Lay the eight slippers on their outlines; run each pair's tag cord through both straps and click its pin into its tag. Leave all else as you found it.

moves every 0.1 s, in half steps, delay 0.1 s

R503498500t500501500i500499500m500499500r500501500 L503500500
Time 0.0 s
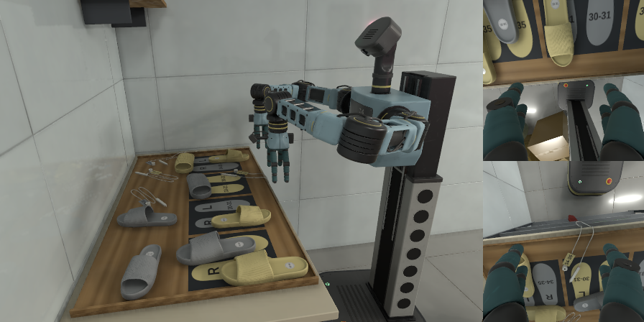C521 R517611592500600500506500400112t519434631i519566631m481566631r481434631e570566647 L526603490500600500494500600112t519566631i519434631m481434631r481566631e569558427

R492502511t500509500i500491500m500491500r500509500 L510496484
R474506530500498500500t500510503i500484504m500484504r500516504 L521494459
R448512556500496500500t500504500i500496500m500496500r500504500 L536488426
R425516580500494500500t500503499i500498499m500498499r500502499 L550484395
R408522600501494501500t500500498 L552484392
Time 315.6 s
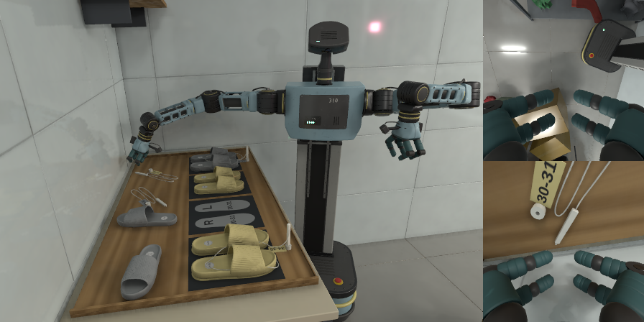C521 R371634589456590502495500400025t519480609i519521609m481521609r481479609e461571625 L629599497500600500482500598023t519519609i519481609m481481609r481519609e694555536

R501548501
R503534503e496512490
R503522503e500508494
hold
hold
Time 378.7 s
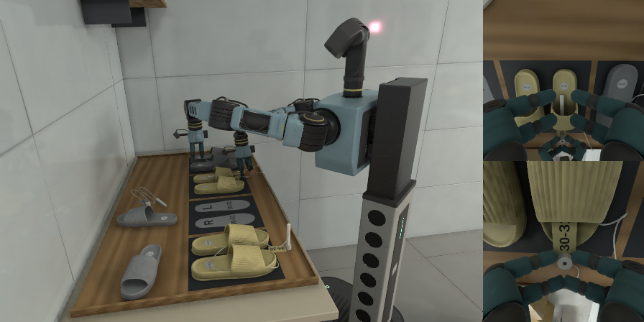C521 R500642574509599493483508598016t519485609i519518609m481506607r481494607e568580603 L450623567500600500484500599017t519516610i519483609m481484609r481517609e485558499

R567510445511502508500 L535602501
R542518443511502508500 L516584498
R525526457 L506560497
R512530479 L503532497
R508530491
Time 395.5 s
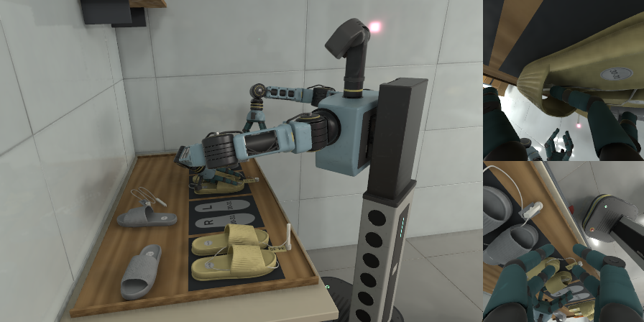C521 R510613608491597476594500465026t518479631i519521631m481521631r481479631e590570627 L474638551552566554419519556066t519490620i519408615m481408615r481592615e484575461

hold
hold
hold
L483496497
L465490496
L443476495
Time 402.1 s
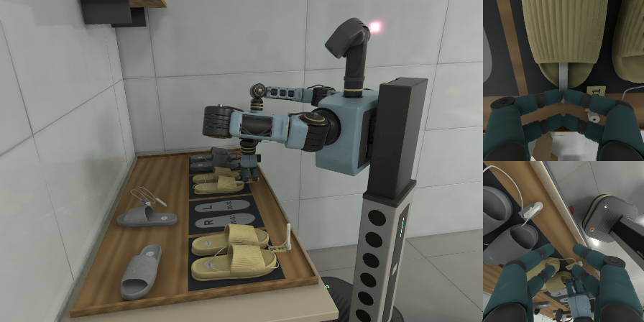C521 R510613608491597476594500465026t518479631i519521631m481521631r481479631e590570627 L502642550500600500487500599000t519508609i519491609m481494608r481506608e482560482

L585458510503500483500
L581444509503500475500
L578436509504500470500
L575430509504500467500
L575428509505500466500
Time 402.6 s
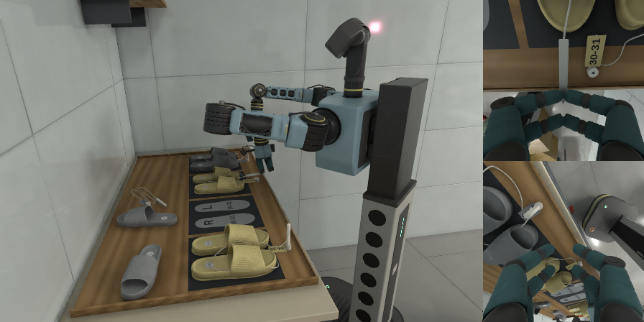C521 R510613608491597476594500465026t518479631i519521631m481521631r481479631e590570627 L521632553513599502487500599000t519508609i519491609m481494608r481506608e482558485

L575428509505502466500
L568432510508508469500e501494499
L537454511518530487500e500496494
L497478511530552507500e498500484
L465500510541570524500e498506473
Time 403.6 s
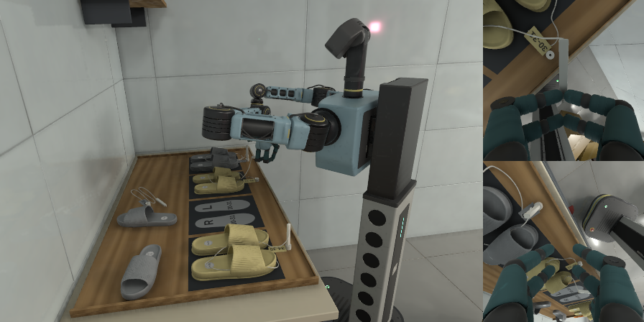C521 R510613608491597476594500465026t518479631i519521631m481521631r481479631e590570627 L522622558517595526554469578000t519508609i519491609m481494608r481506608e482558476

R497494480490500504500 L438520509551584542500
R492488459482502507500 L436520508551584542500
R489484439472502512500 L436520508551584542500e516530429
R488482427465500513500 L436520508551584542500e518526439
R486482422462500513500 L438520509550580540500e515524450
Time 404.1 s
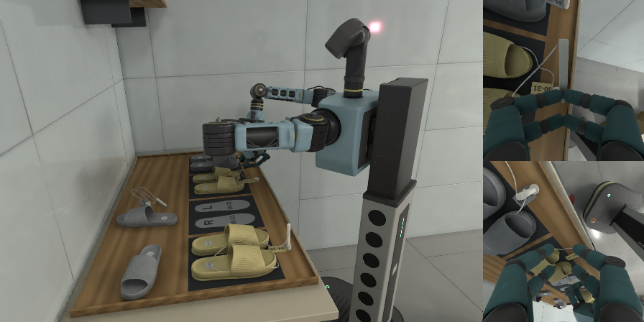C521 R508611601487593466594500465026t518479631i519521631m481521631r481479631e591572627 L509626561515584552594473518000t519508609i519491609m481494608r481506608e484565460

R485480421461500515500 L441520509549576539500e512524464
R485480421461500515500 L451516508540562533500
R485482421461500515500 L463510506530546526500
R488482429465500513500 L480504503517526517500
R489484442472500512500 L493502502
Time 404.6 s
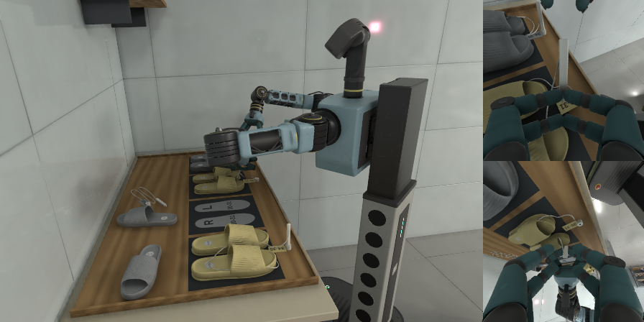C521 R504607584478578442594500465026t518479631i519521631m481521631r481479631e591578627 L498629563524571566595497468000t519508609i519491609m481494608r481506608e486570453

R494490463482500507500 L500500500503504503500
hold
R503498494
hold
hold
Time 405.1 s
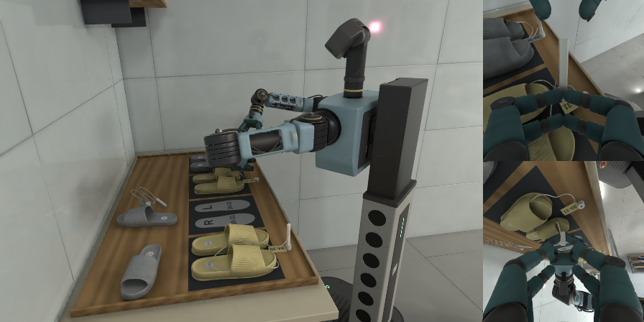C521 R503606577475571434594500465026t518479631i519521631m481521631r481479631e590582626 L497630563525570567594500465000t519508609i519491609m481494608r481506608e486571452

hold
R497510486503500500500
R491522475
R488530466504500499500
R490532468
R493530470
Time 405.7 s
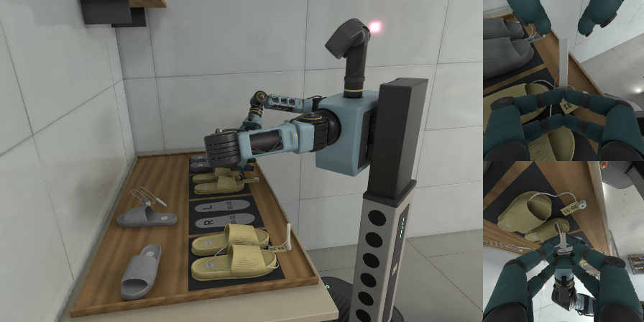C521 R501609574476572435594500465026t518479631i519521631m481521631r481479631e589583625 L497630563525571567594500465000t519508609i519491609m481494608r481506608e486571452

R494528475
R497518483
hold
hold
hold
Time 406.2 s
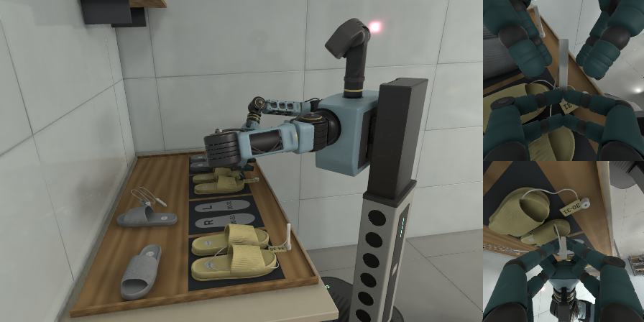C521 R500614569476572435594500465026t518479631i519521631m481521631r481479631e587584623 L497630563525571567594500465000t519508609i519491609m481494608r481506608e486571452

hold
Rt500505500i500495500m500495500r500505500
hold
Rt500506500i500495500m500495500r500505500
Rt500506500i500495500m500495500r500505500
Rt500506500i500495500m500495500r500505500
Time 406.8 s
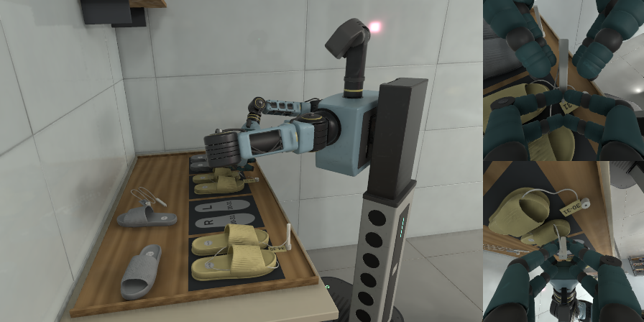C521 R500614569476572435594500465015t518485631i519516631m481516631r481484631e587584623 L497630563525570567594500465000t519508609i519491609m481494608r481506608e486571452

Rt500506500i500495500m500495500r500505500
Ri500495500m500495500r500505500
Rt500500499i500495500m500495500r500505500
Ri500500499m500495500r500505500
Rt500500499i500500499m500495500r500505500
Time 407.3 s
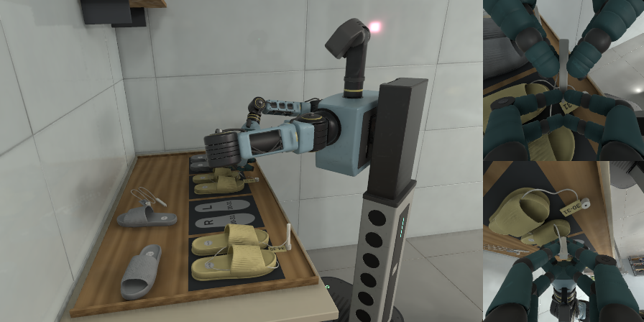C521 R500614569476572435594500465007t518488632i519512632m481509631r481491631e587584623 L497630563525570567594500465000t519508609i519491609m481494608r481506608e486571452

Rt500502499i500498499m500499499r500501499
Rt500511496i500483493m500487493r500513493
Rt500519491i500471485m500475484r500525484
Rt500525486i500464476m500468476r500532476
Rt500524486m500469477r500531477
hold
Rm500470478r500530478
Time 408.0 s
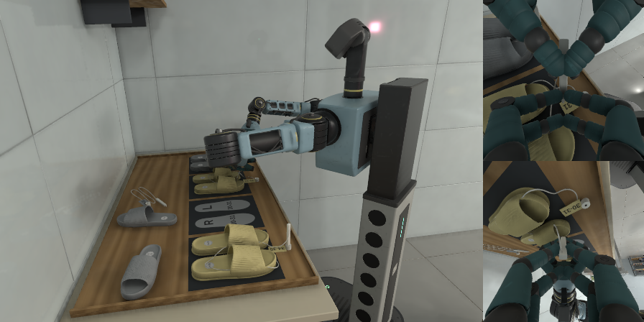C521 R499614569476572435594500465003t518490630i519510631m481505629r481495629e587585623 L497630563525571567594500465000t519508609i519491609m481494608r481506608e486571452

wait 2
Lt500499499i500503498m500501499r500499499
Lt500501500i500501500m500501500r500501500
Lt500502500i500498500m500498500r500502500
Lt500504500i500495500m500495500r500504500
Lt500510500i500488500m500489500r500510500
Li500491500m500489501r500510501
Lt500507500r500508501
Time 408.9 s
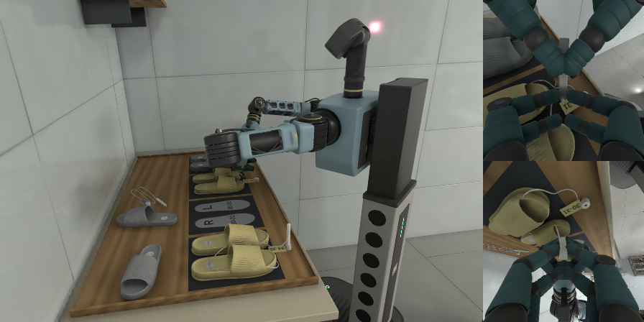C521 R500614569476572435594500465003t518490630i519510631m481505629r481495629e587584623 L497630563525571567594500465009t519512609i519487609m481489608r481510608e486571452

hold
Lr500502500
hold
Lr500501500
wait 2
R506494503503500500500 L494500477
R509490506507500498500 L485496452496500501500
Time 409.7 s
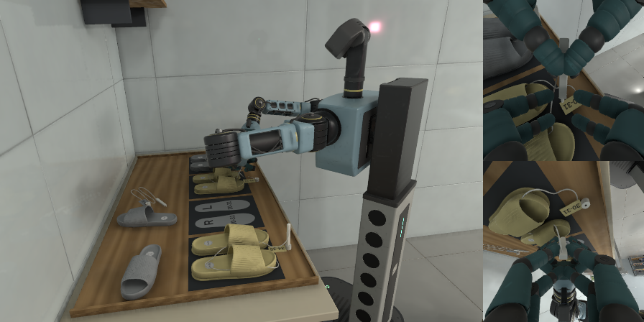C521 R500614569476572435594500465003t518490630i519510631m481505629r481495629e587584623 L497630563525570567594500465022t519519609i519481609m481481609r481519609e486571452

R513492496521500493500 L476474424480500506500
R517498480535500487500 L473446413462502513500
R522508463552500481500 L472414408441502521500
R525514454565500477500 L469392408427500526500
R528518449573500474500 L472382411420500531500
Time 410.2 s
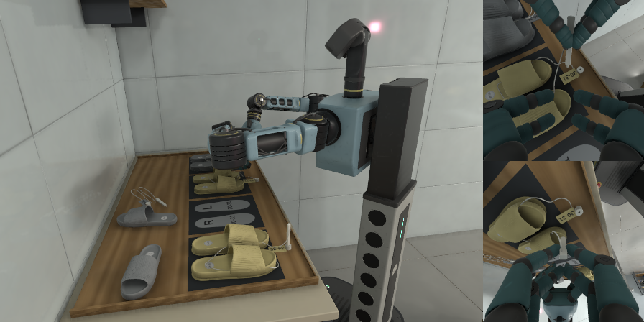C521 R502614566482586453594500465003t518490630i519510631m481505629r481495629e584578622 L492621547519585549594499465022t519519609i519481609m481481609r481519609e490568444

R526518447573500474500 L473382415420500531500e478436557
R523516456565500477500 L479400430432500526500e482438555
R519512466551500482500 L484422448448498519500
R514508480532500490500 L493452470466498512500
hold
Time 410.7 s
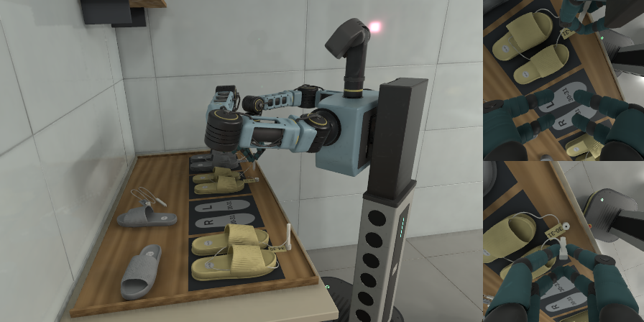C521 R507618559498600494594500465003t518490630i519510631m481505629r481495629e570566608 L486602531503600508594500465022t519519609i519481609m481481609r481519609e488557452

hold
hold
hold
hold
hold
R507518507499500499500
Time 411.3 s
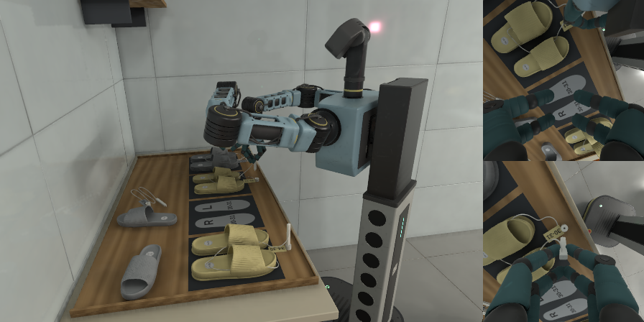C521 R508619557500600501594501465003t518490630i519510631m481505629r481495629e568564605 L486599530501600500594499466022t519519609i519481609m481481609r481519609e487555454

R512536517
R512548517496500499500
R510544513
R506530506
R504514501500500500500
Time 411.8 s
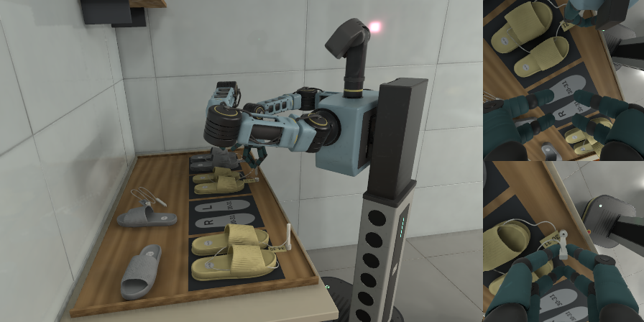C521 R509626560501600499594499465003t518490630i519510631m481505629r481495629e569568607 L486599530501600500594499466022t519519609i519481609m481481609r481519609e487555454

hold
hold
hold
R504498501
R504498504
hold
